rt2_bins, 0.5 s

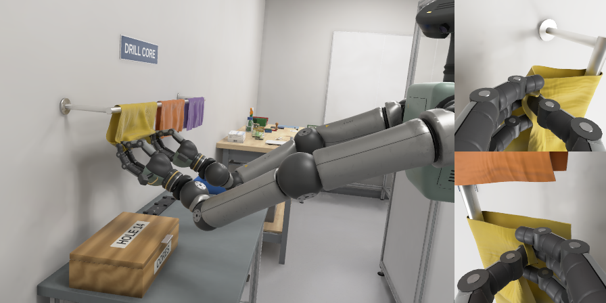R 880 -102 345, 88 10 47, 46 4 -89, 0, tips 0 -6 144, 23 -5 144, 0 8 150, -23 -4 144. L 880 111 337, 89 -3 45, -45 3 89, 0, tips 0 6 145, 23 4 144, 0 -11 149, -23 1 144. Base. Camera 378 1094 534, 21 -96 -17, -97 -23 7

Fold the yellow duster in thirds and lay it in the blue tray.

0 120 129 130 127 148 128 255 128 128 128 128 128 128 128 128 128 128 128 128 120 127 129 130 146 127 255 128 128 128 128 128 128 128 128 128 128 128 128 128 128 128
